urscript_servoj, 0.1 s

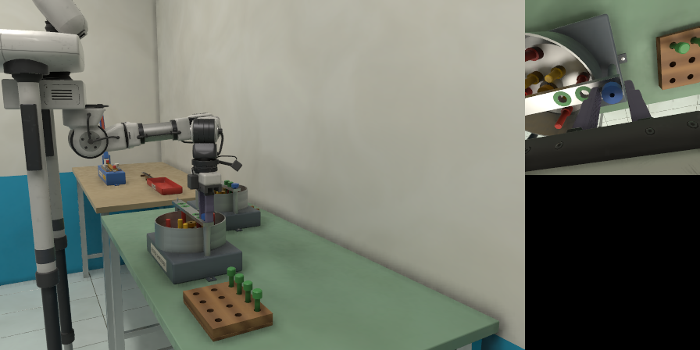R joints -8 95 87 115 84 91 66, 528 -340 990, 0 0 -100, 12 -99 0, 35. Torso joints 690. Base. Camera 283 -1406 1290, 35 92 -17, 94 -35 1
servoj([-0.1403, 1.6580, 1.5117, 2.0041, 1.4675, 1.5854, 1.1569])
rq_move(174)
set_torso([0.690])
set_base([0.000, 0.000, 0.0000])

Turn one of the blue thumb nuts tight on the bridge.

servoj([-0.1406, 1.6816, 1.5268, 2.0039, 1.4532, 1.5627, 0.6791])
set_base([0.000, 0.000, -0.0001])
